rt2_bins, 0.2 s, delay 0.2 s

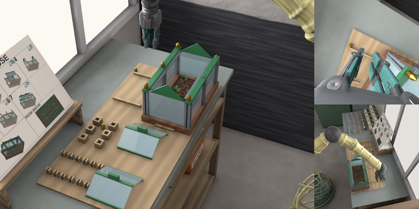R 689 -700 172, -1 0 -100, -95 31 2, 24. Camera 701 896 1188, -2 -76 -65, -100 3 -1

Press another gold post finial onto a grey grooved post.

0 147 121 100 129 128 135 199
